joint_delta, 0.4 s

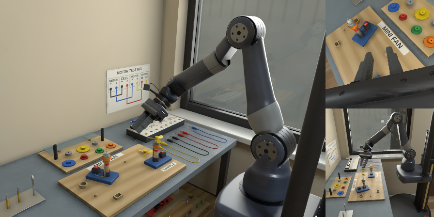R joints 2 29 98 61 52 72, 522 139 155, 28 68 -68, 92 -39 0, 28. Torso joints 463. Base. Camera -148 860 586, 57 -75 -33, -78 -62 6

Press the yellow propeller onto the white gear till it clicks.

R596597461482578361500 B500500500
